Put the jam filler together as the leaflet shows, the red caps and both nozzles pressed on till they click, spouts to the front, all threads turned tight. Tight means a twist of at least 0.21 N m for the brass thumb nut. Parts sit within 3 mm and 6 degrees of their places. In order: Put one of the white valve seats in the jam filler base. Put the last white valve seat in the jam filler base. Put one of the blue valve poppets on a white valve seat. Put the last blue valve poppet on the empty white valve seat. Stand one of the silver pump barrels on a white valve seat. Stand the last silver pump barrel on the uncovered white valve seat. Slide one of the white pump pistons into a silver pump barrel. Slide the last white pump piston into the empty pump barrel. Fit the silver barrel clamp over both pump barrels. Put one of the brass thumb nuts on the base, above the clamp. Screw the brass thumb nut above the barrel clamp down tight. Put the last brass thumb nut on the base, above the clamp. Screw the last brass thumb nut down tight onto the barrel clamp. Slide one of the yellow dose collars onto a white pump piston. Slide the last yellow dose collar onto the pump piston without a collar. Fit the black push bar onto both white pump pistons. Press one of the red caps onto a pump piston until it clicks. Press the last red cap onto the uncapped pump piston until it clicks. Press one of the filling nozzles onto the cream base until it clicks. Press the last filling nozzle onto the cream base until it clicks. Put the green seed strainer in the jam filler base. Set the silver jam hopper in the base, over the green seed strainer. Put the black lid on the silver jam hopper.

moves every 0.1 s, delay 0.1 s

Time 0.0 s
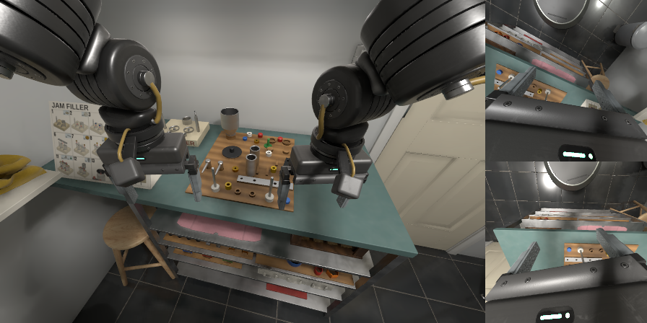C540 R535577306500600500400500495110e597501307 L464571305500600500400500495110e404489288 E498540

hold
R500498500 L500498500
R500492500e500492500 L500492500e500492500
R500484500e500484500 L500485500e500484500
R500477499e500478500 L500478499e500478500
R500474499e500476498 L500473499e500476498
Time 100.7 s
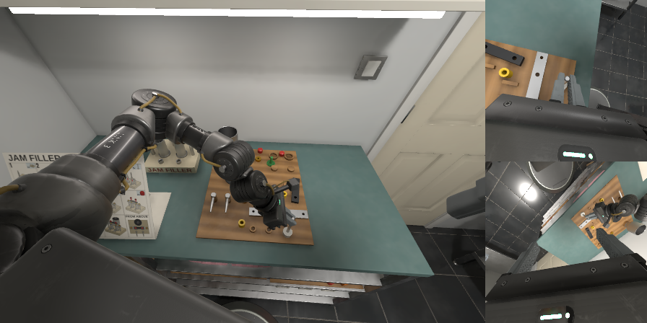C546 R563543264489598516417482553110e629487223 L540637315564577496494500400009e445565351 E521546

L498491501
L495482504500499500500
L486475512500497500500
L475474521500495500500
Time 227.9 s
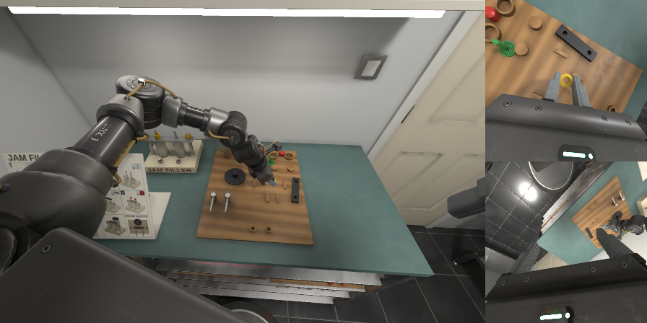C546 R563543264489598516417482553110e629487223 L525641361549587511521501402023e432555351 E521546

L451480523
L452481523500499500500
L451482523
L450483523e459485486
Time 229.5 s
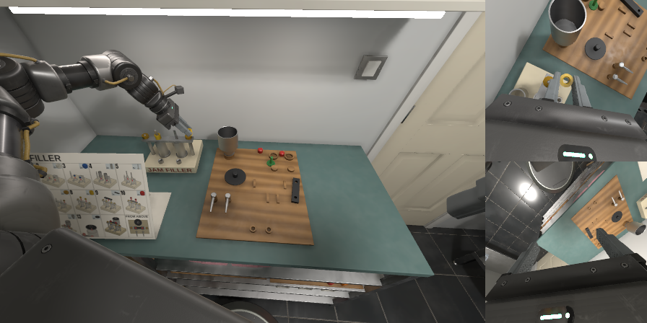C546 R563543264489598516417482553110e629487223 L446613397549586512523500403023e386540332 E521546

L469497515
L479500510500499501500
L489502505
hold
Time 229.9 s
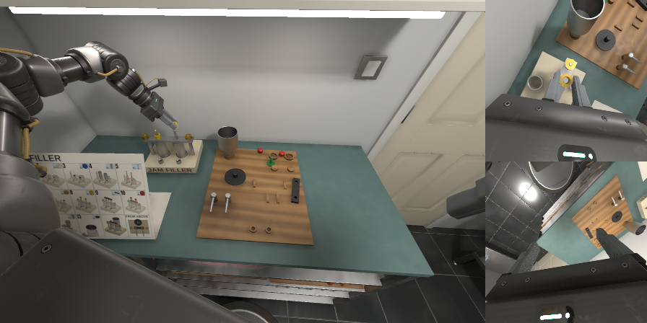C546 R563543264489598516417482553110e629487223 L432611404548587512524500403023e387539333 E521546

L500500500500500500500
hold
hold
L499505499
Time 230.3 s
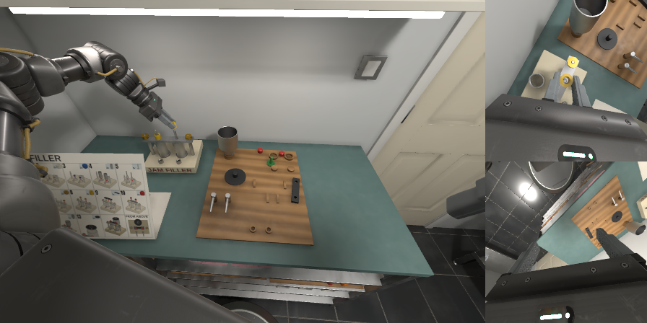C546 R563543264489598516417482553110e629487223 L431611404548587512524500403023e387539333 E521546

L499510499500499499500
L499515499
L500517499
L500520499
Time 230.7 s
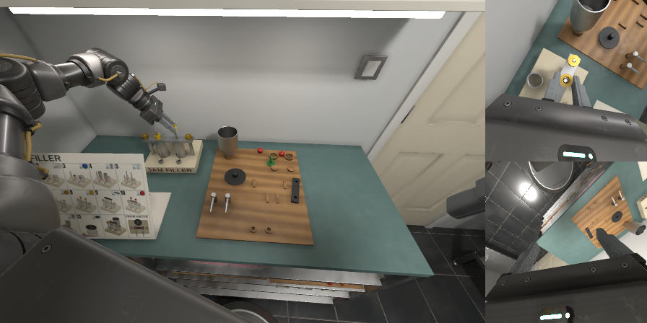C546 R563543264489598516417482553110e629487223 L431617404549586512525500403023e386542333 E521546

L500522500
L500521500
L500517500
L500510500
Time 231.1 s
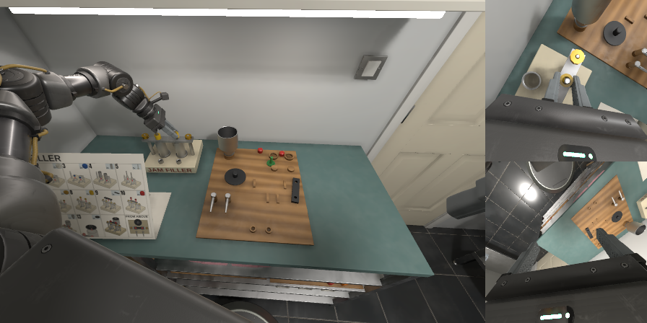C546 R563543264489598516417482553110e629487223 L431624404549586512525500403023e387546333 E521546

hold
hold
hold
L499501500499500500510
L499501500499500500508
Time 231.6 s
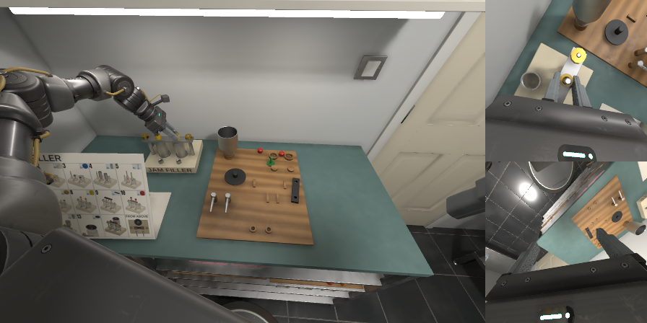C546 R563543264489598516417482553110e629487224 L431626404549586513525500403023e386547334 E521546

hold
hold
L500498500
L500490499
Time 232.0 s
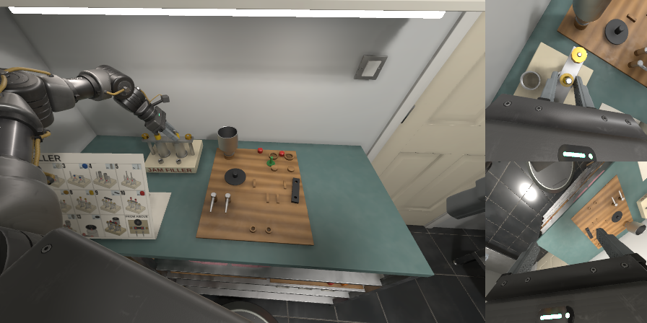C546 R563543264489598516417482553110e629487223 L431626404549586512525500403031e387547334 E521546

L501479499
L503467499
L508460497500499500500
L520464493500495500500
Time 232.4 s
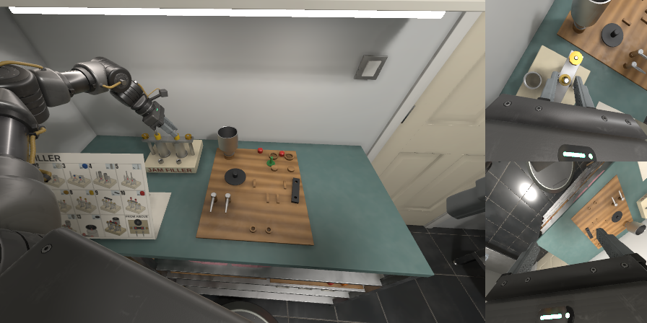C546 R563543264489598516417482553110e629487223 L431618404549586512525500403031e386543333 E521546

L533474489500492500500
L544488485500489500500
L550499483500488500500e500499500
L552509481500487500500
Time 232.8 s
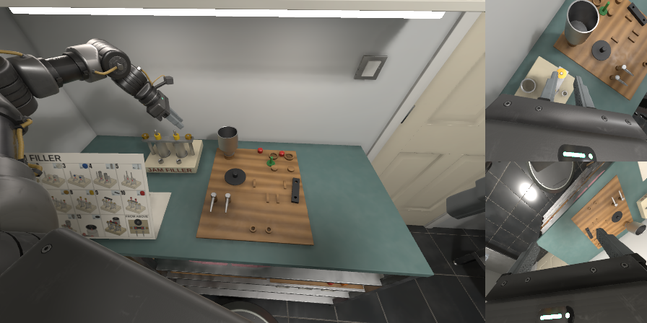C546 R563543264489598516417482553110e629487224 L446607399547586519537500407031e384540331 E521546

L553514481500487500508
L551517482500487500500
L551519482500487500500
L550520482500488499500
